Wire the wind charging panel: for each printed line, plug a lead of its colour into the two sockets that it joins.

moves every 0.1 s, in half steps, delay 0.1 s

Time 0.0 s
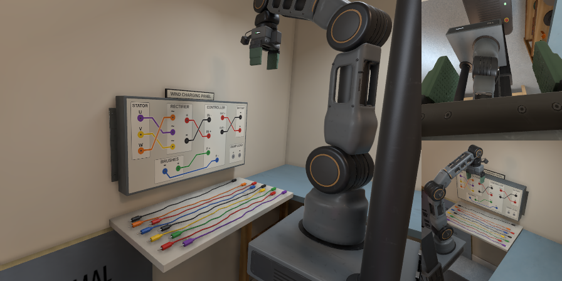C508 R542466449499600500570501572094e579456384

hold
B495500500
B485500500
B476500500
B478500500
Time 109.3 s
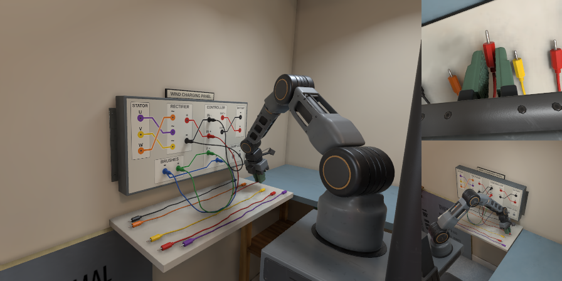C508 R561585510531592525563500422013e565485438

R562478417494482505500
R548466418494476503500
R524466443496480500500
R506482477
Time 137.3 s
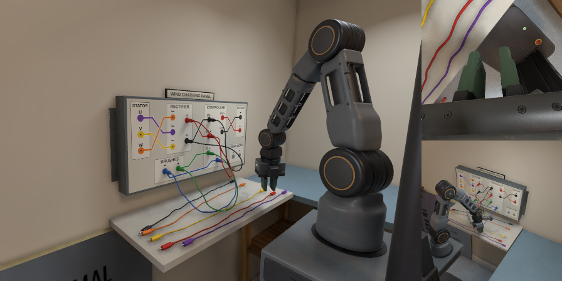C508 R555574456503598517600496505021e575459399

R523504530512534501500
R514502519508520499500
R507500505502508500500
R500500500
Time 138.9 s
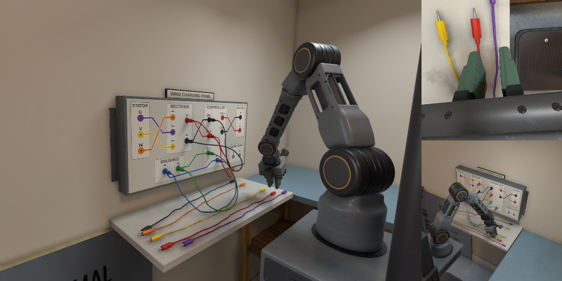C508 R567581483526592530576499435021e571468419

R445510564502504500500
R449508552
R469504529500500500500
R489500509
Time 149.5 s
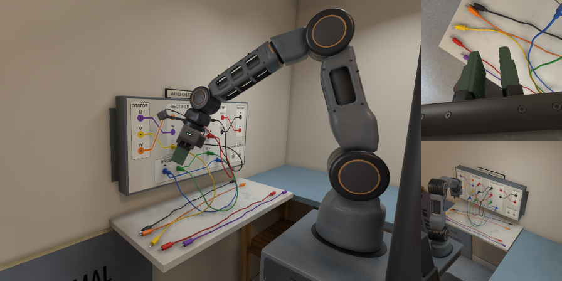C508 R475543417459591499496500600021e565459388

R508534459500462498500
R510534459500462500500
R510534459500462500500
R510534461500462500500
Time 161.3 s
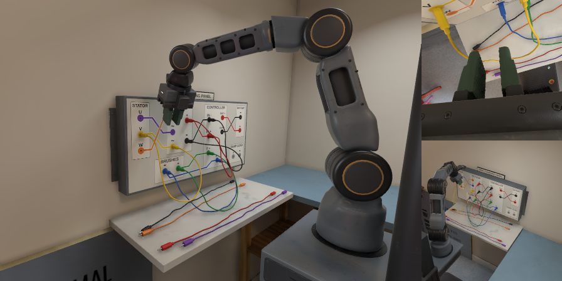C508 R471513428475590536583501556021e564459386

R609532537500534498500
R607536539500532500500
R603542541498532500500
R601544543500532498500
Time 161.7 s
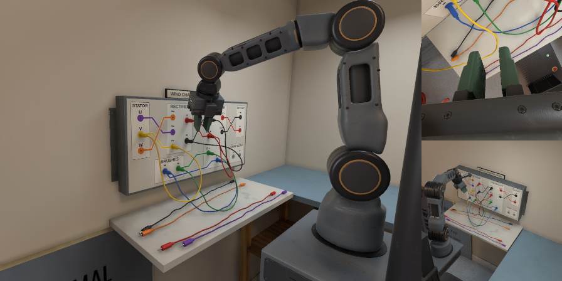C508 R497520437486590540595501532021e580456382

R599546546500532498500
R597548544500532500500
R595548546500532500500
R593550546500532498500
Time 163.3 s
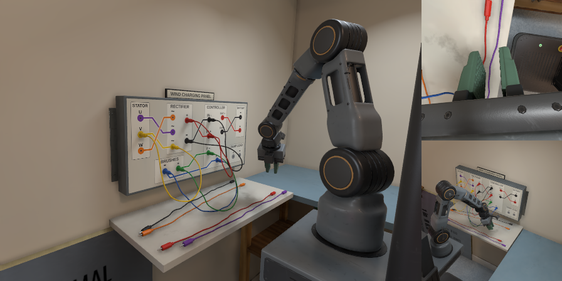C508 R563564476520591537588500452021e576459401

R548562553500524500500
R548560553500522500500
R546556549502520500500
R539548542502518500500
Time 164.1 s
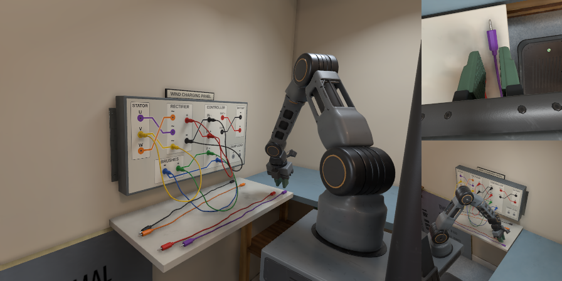C508 R579583493529591530572500431021e575472426

R507516505
R513532511500502500500
R513538511500504500500
R507532507
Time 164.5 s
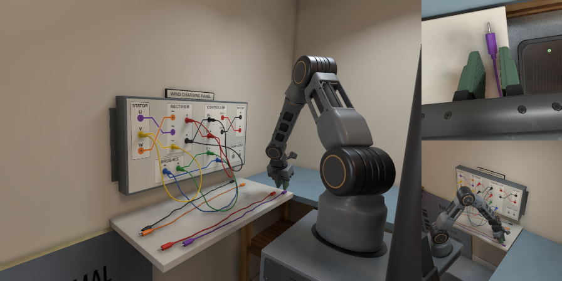C508 R581588495529591530572500430021e576475430

R502526504
R502522502
R502514502
hold
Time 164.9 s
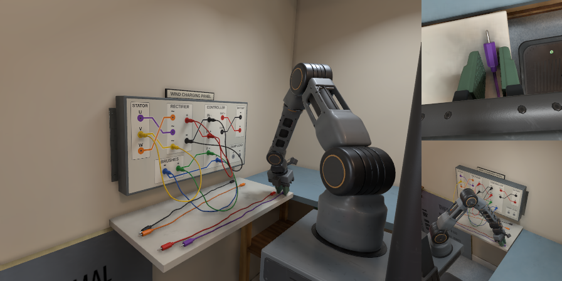C508 R582593495530591530571500430021e576477433

hold
R500506500500500500479
hold
hold
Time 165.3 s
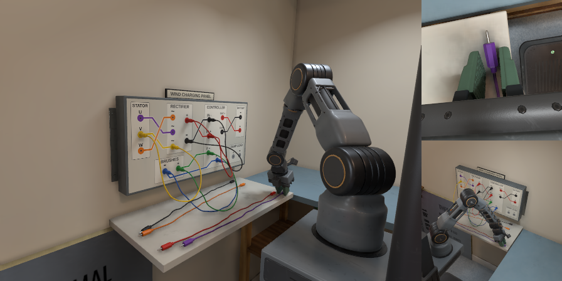C508 R582593495529591530571501430021e576477433

hold
hold
hold
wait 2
R495476494500498498500
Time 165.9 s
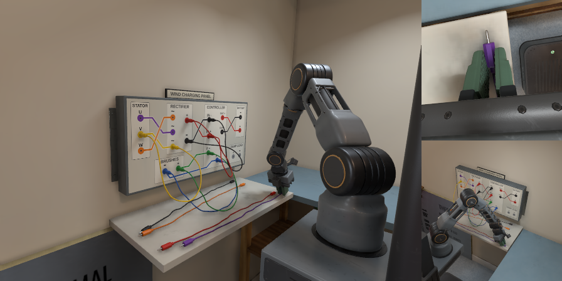C508 R582593495529591530571501430012e576477433

R489446487500494498500
R471424471500484500500
R457422454498472500500
R446426443498466500500
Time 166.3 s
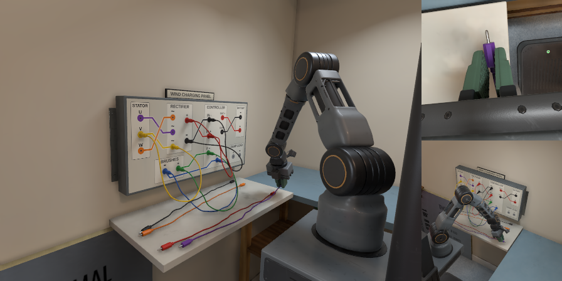C508 R577581491527591533577500436012e575471425

R441432440500466500500
R437436438500466500500
R433440437498466500500
R431442437498468500500
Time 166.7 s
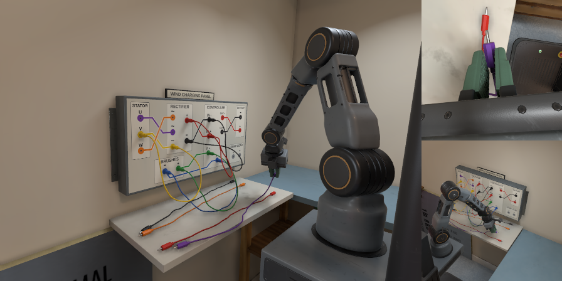C508 R565566478518590539590500457012e576461406

R431444435498468500500
R431446435498466500500
R428448433498466500500
R427448435498468500500
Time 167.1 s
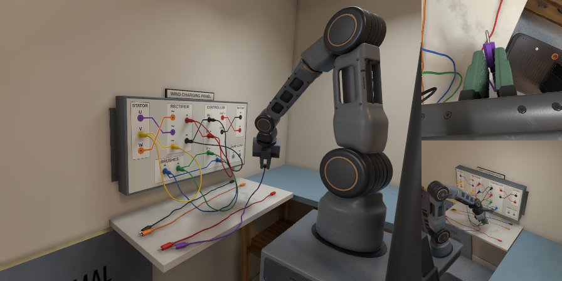C508 R548553462507591542599500483012e581456385

R427448435498468500500
R428448433498468502500
R428448433498468502500
R427448435498468500500
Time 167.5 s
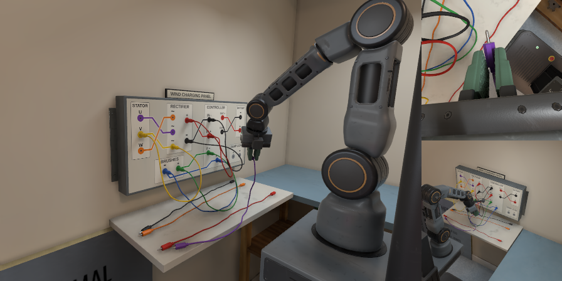C508 R535543450498591542600500504012e587456377

R423448438498466500500
R421450442500466500500
R420452446500466500500
R415458455498466500500
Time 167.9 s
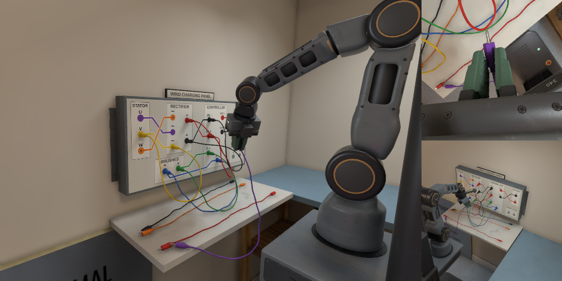C508 R520532437489591541596499528012e592457374

R412462465498466500500
R408468482500466500500
R407478498500466502500
R411490518500470502500
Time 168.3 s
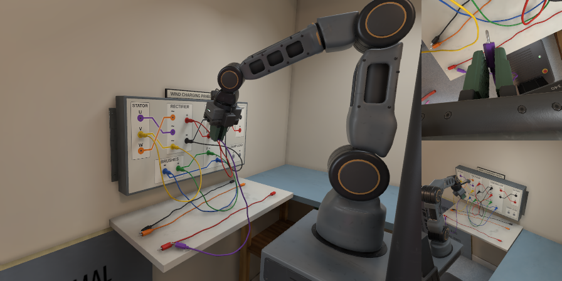C508 R501525430480591536586499551012e587456378

R415500535500474500500
R421508547500478500500
R427510550500480502500
R435510547500482502500
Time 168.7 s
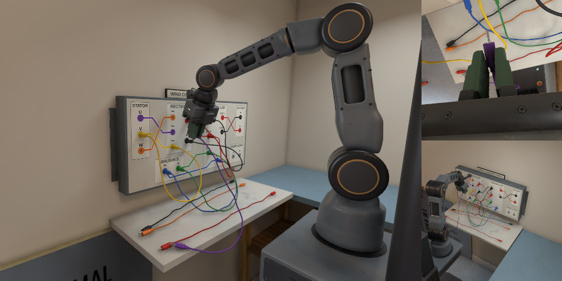C508 R483525438473591531575500566012e573457385

R444508540500484502500
R465506526
R487502509502496500500
hold
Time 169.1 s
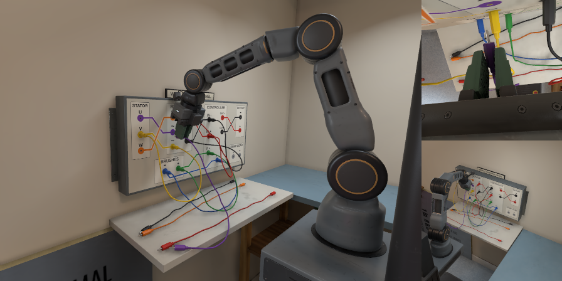C508 R474526444470591529569500572012e562460392

hold
hold
hold
R499492510500500502500
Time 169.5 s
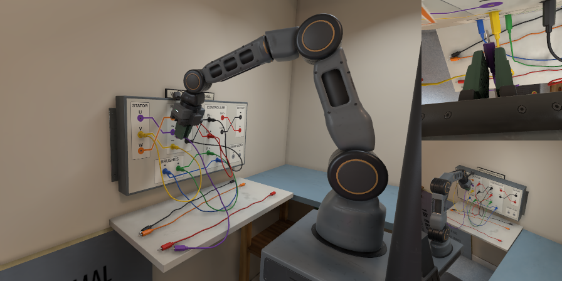C508 R474526444470591529569500573012e562460392

R498484520
R496486523
R496492519
R493498513
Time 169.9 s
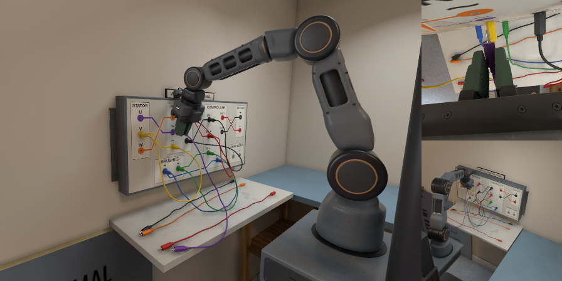C508 R473524448469590529569500573012e561460393

R491500511
R487500511
R485500514
R486500516
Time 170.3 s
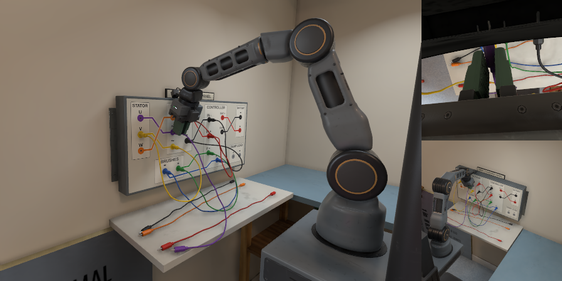C508 R471524450469591529569500573012e559461394

R484500518
R482500518
R480500520
R482502520
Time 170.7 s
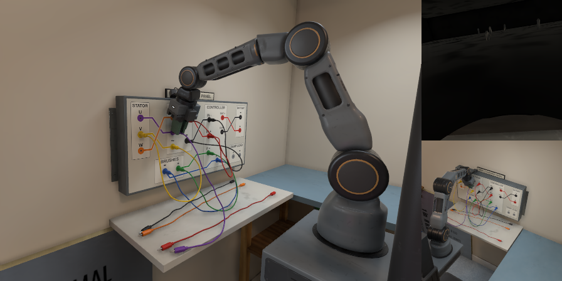C508 R469524452470591528569500573012e556463396

hold
hold
hold
R497500506
R502502500
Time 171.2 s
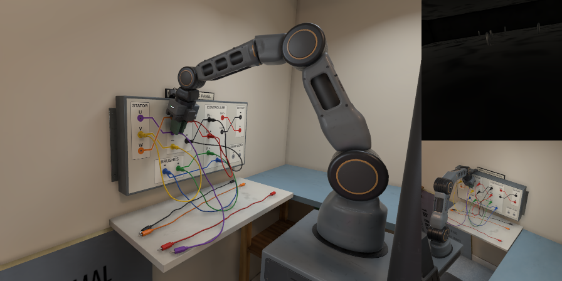C508 R468524452470591528569500573012e555463397

R504500500
R504500500
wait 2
R502500502500500500515
hold
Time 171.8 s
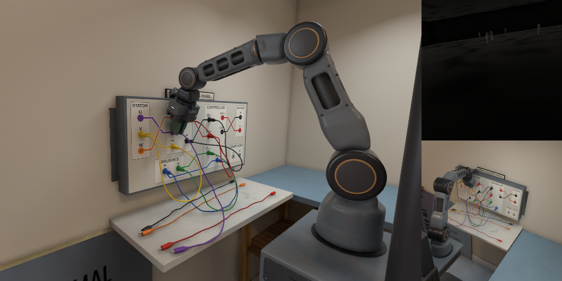C508 R468524452469590529569500573012e557463396

R500500502
hold
R500500502
hold
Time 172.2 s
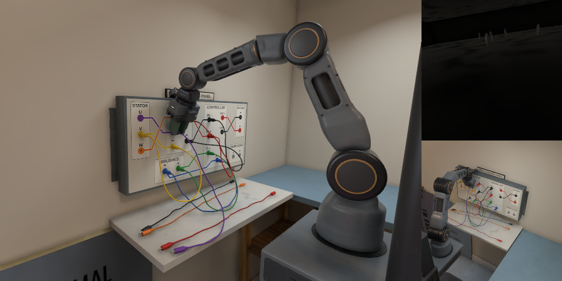C508 R468524453468590529569500573027e556463396

hold
hold
R511476489
R521456474500496500496
R531458452500482500500
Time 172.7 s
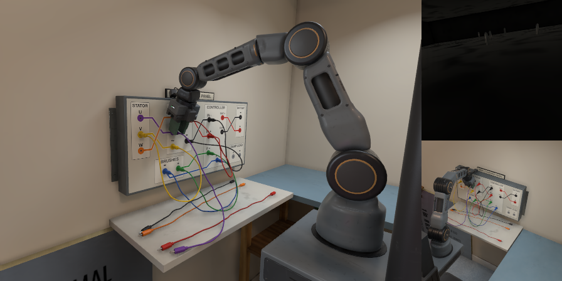C508 R469522452469590529569500573027e557462396

R533480436500470500494
R533506430502464500500
R531528430502462500500
R527544435500460502500
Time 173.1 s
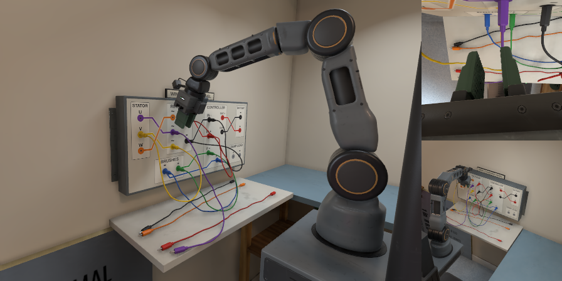C508 R476517440463590524554500584021e568458389

R523554435498460502500
R523562435500462502500
R521566435500462502500
R519570438500462502500
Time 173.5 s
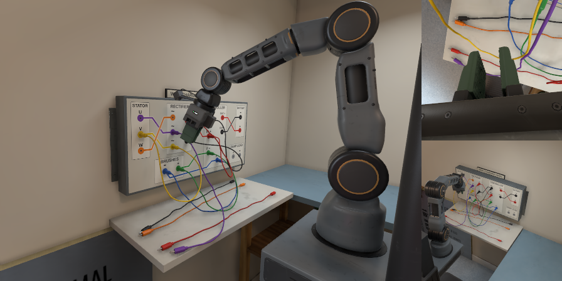C508 R482528426456589513528500596021e576456384

R517574438498462502500
R515578436498462500500
R512580438500462500500
R508582441500464500500
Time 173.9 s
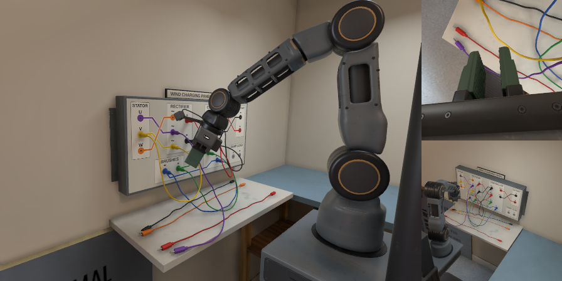C508 R486544412453589500500500600021e576456383

R504582445500466498500
R501580450500468498500
R499580452500470496500
R495578454500472496500
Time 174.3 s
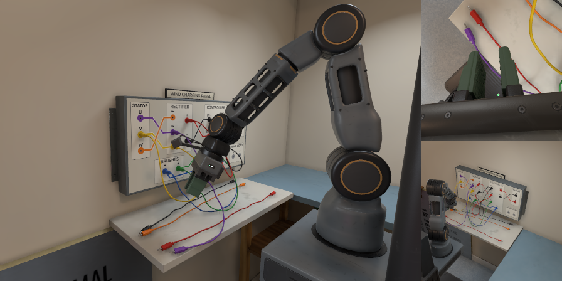C508 R487562400456589489476500597021e567458386

R495578456502472498500
R496572460502474498500
R498560466502478498500
R498534478
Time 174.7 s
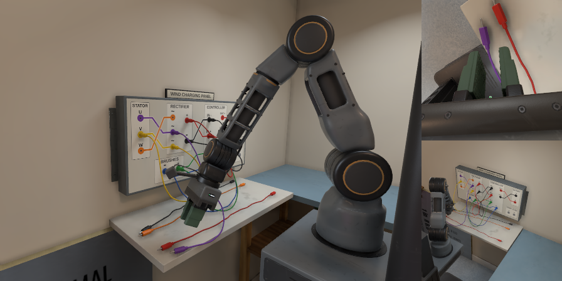C508 R486580390462590481455500589021e549465389

R499512492500496500500
hold
hold
hold
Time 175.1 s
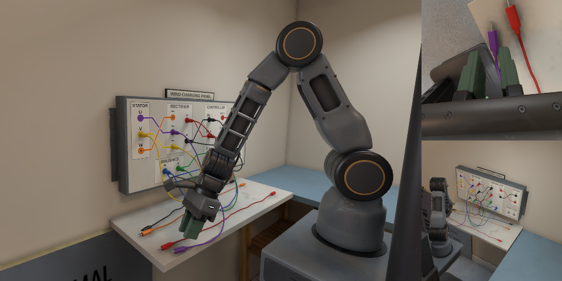C508 R486583388463591480452500588021e548465389

hold
R492516499500502500500
R484532498500506500500
R484536498
R490532497500504500500
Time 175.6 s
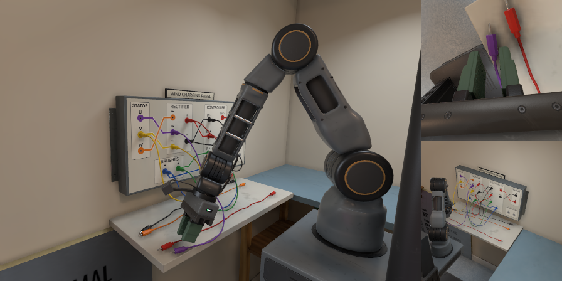C508 R484586388463591481454500589021e544467389

R496526498
R498522500
R500512500
R500504500
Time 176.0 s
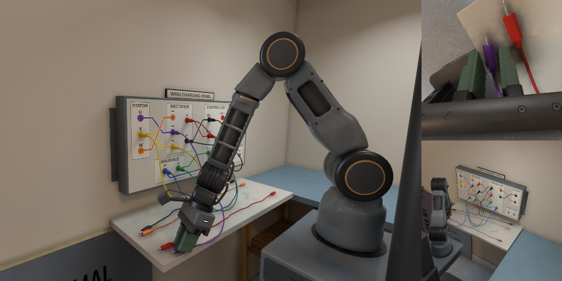C508 R483592388462591481455500589021e539471390

R500504500500500500479
hold
hold
hold
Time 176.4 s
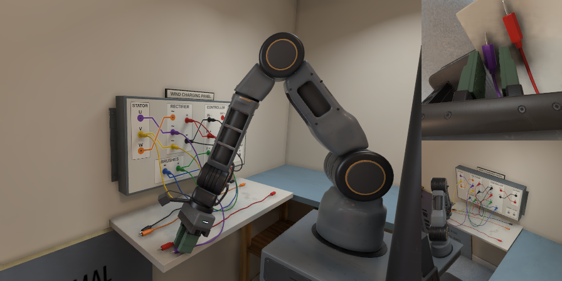C508 R483592388462591482455499589021e539471390

hold
hold
hold
hold
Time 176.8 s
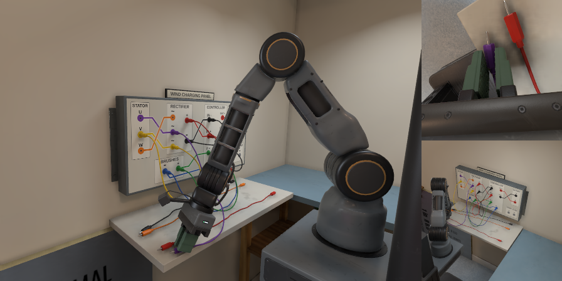C508 R483592387462591481455500589012e539471390

hold
hold
R502474504
R505442508500502500500
R499412510498510502500
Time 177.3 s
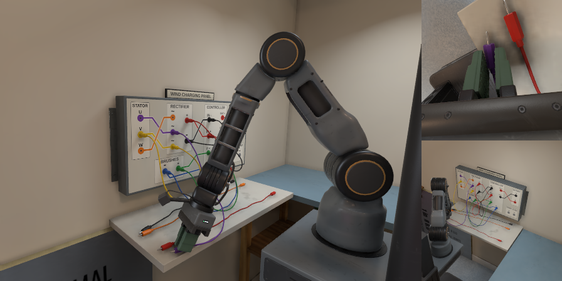C508 R483591388462591481455500589012e540470390

R491398511498516504500
R483392514498520504500
R480392516498522504500
R474396521498528502500
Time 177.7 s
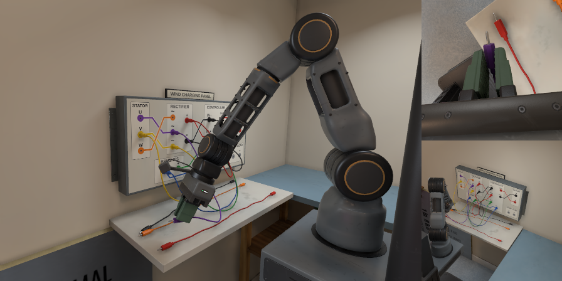C508 R481567390457589485466500594012e561460385

R468398524498532502500
R465404526500536502500
R463412528500538500500
R461420530500540498500
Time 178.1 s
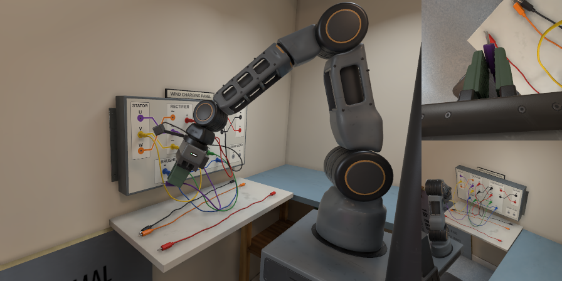C508 R475548395453588493486500599012e568458383

R461426530500540498500
R463432532500540498500
R463436534500538498500
R466442536500538498500
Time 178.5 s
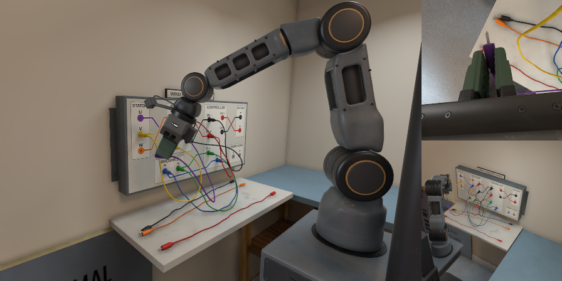C508 R467532401455589506514500599012e568458383

R466448538500538498500
R468454542500538500500
R468462544500538500500
R471468547500538498500
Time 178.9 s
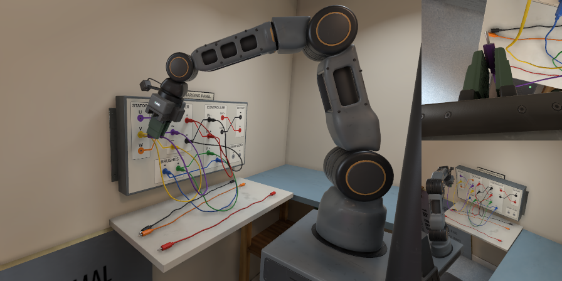C508 R459520409460590518541500591012e561459384

R473474547500538498500
R476480543498534498500
R482484536498526500500
R488490521500514500500
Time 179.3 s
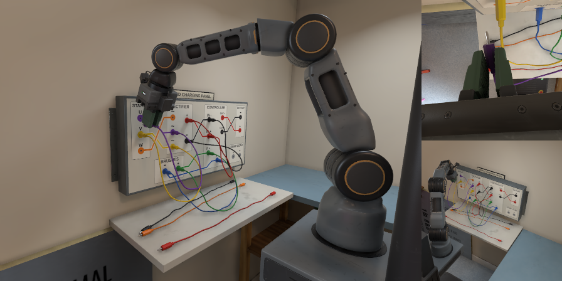C508 R453514418468591527564500577012e552463387

hold
hold
hold
hold
